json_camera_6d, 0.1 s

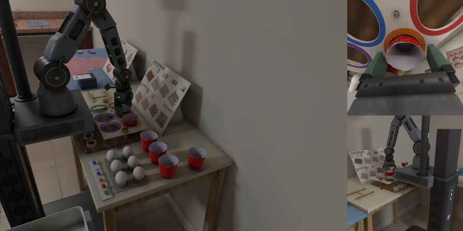R -257 -37 1283, -6 87 49, 28 -46 84, 91. Base. Camera 705, 6 -87 -49
{"arm": {"position": [-0.257, -0.037, 1.283], "rotation": [-0.959, -0.188, 0.214, 0.279, -0.460, 0.843], "gripper": 0.091}, "base": [0.000, 0.000, 0.000]}

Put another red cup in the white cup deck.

{"arm": {"position": [-0.249, -0.052, 1.268], "rotation": [-0.959, -0.187, 0.215, 0.279, -0.461, 0.843], "gripper": 0.094}, "base": [0.000, 0.000, 0.000]}
